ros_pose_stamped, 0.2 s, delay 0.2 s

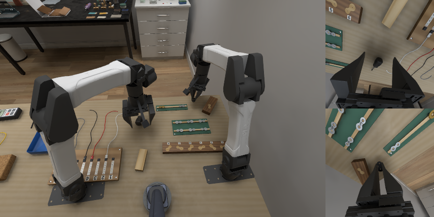R 412 -234 72, -3 -1 -100, 60 80 -3, 12. L 266 41 110, -5 0 -100, -8 100 1, 75. Camera -85 -9 640, 62 -8 -78, -12 -99 0
right_pose: {position: {x: 0.4125, y: -0.2339, z: 0.0715}, orientation: {x: -0.315, y: -0.949, z: 0.010, w: 0.012}}
right_gripper: {position: 0.0122}
left_pose: {position: {x: 0.2662, y: 0.0407, z: 0.1102}, orientation: {x: 0.040, y: -0.999, z: -0.003, w: 0.023}}
left_gripper: {position: 0.0750}

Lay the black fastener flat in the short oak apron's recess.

right_pose: {position: {x: 0.4006, y: -0.2919, z: 0.0646}, orientation: {x: -0.162, y: -0.987, z: 0.014, w: 0.011}}
right_gripper: {position: 0.0116}
left_pose: {position: {x: 0.2662, y: 0.0406, z: 0.1102}, orientation: {x: 0.040, y: -0.999, z: -0.003, w: 0.023}}
